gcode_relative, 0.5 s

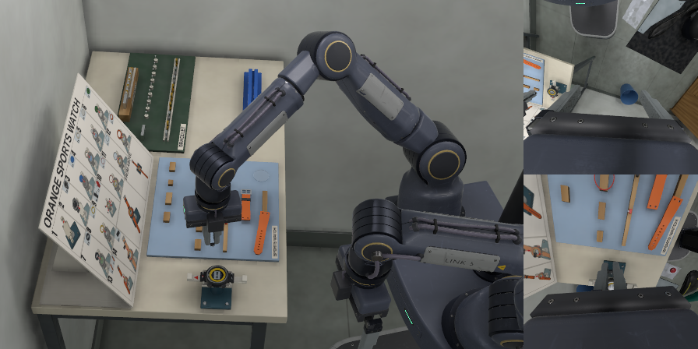R 555 -159 96, 0 0 -100, -100 4 0, 8. L 400 198 321, 0 0 -100, 0 100 0, 110. Base. Camera 763 766 1384, -21 -63 -75, -97 25 6

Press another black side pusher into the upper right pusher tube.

T1 G91 G1 X14.8 Y24.0 Z-26.5 A0.0 B0.0 C16.5 S5.3
T2 G91 G1 X-0.1 Y0.4 Z0.0
